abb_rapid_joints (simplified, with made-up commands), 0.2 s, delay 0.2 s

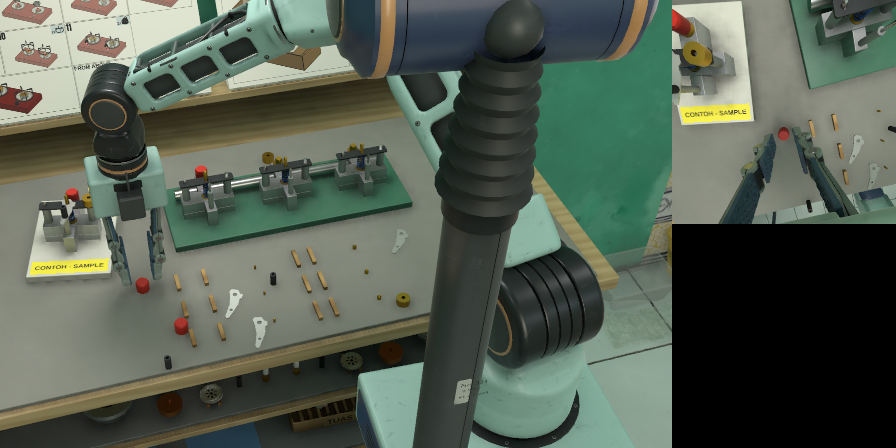R joints -12 52 53 89 -45 62 73, 412 394 54, -1 0 -100, 7 -100 0, 30. Torso joints 300. Camera -565 379 979, 72 -20 -66, -24 -97 2
MoveAbsJ [-12.2,52.4,52.6,89.2,-45.2,62.0,72.5], v10, fine, tool0;
g_MoveTo 30.1;
Set_torso [300.0];

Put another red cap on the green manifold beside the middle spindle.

MoveAbsJ [-12.6,53.0,51.9,89.3,-45.5,61.1,72.7], v20, fine, tool0;
